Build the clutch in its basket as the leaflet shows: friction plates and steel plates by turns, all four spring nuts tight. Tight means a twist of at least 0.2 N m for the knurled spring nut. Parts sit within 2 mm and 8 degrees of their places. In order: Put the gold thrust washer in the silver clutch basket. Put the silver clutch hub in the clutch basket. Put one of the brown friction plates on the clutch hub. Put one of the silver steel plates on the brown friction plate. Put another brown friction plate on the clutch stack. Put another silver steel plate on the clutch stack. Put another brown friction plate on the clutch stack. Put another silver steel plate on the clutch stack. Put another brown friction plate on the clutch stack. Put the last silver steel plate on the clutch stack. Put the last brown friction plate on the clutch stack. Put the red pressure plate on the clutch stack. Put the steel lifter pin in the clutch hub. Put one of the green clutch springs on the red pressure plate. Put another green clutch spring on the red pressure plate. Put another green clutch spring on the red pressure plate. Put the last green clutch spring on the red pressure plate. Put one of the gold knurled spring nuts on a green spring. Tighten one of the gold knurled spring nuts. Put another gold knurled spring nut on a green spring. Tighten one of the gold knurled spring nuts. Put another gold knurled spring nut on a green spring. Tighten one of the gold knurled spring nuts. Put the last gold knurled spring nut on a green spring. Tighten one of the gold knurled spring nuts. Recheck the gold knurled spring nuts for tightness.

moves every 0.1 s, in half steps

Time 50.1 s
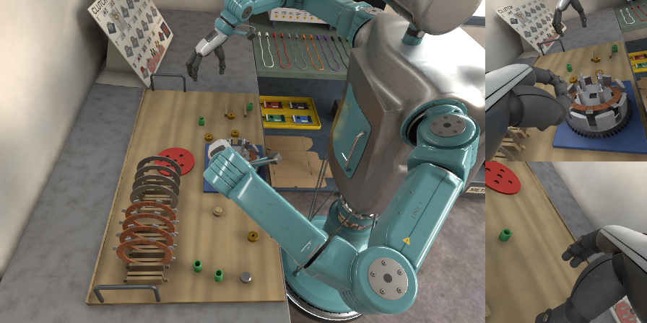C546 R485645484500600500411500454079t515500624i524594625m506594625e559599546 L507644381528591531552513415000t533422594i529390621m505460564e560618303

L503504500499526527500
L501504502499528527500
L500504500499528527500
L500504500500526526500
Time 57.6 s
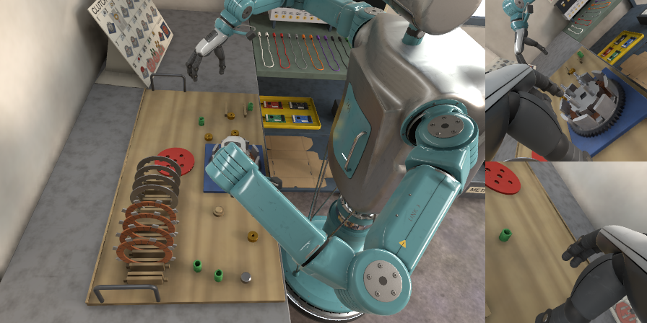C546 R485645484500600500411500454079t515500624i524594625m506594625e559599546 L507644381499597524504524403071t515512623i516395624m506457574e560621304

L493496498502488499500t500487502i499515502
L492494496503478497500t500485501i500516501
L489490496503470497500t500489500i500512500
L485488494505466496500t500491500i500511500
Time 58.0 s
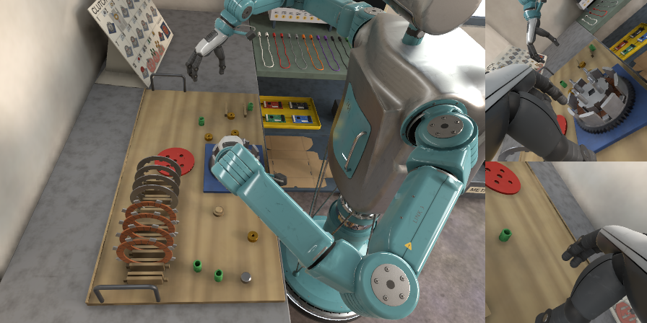C546 R485645484500600500411500454079t515500624i524594625m506594625e559599546 L506644380497597525516525404049t515498625i515411625m506457574e562620302

L484488493505464496500t500489500i500512500
L485490494505462496500t500489500i500512500
L485490494505462496500t500490500i500512500
L485490494503464495500t500491500i500512500e513482487
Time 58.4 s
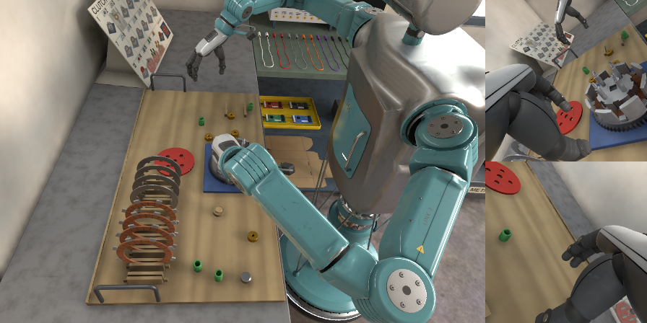C546 R485645484500600500411500454079t515500624i524594625m506594625e559599546 L502641379493596526542527413030t515486625i515425625m506457574e566618299

L485488494503464495500t500491500i500512500
L485488494505462496500t500490500i500506500
L485490494505462496500t500488500i500505500
L482488494505462496500t500498499i500504499
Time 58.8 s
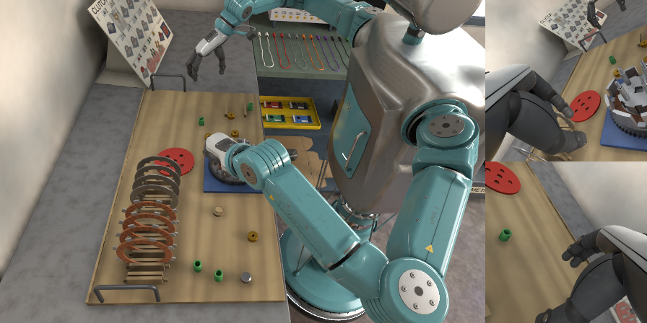C546 R485645484500600500411500454079t515500624i524594625m506594625e559599546 L498638377489596527567527431011t515473625i515437626m506457574e568615297

L482488494505462496500t500495498i501509498m500500498
L485490494503462495500t500496500i500501500m500499500
L486490496503464495500t500496500i500501500
L483490495505464496500t501494499i501504499m500500498
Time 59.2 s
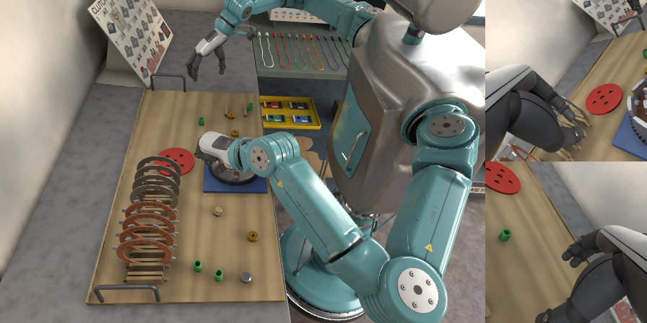C546 R485645484500600500411500454079t515500624i524594625m506594625e559599546 L495636376485595526584526453004t515468624i516442625m506456574e567615298

L483492495505462496500t500501500i500498500m500500501
L485496494502462496500t500500501
L485500494502462496500
L483500495505462496500
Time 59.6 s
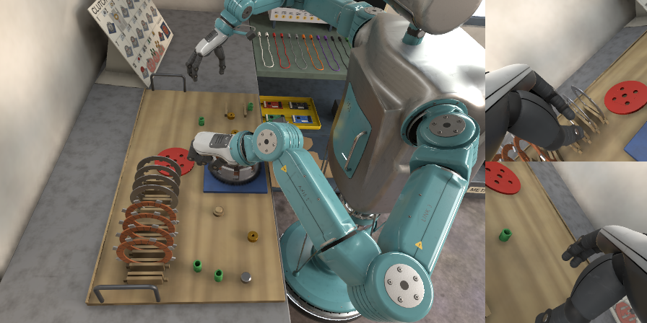C546 R485645484500600500411500454079t515500624i524594625m506594625e559599546 L491635375480595523595524479004t515467625i516440625m506456575e563617300

L483500495505462496500
L483500495503464495500
L485500497503464495500
L483500495502462496500
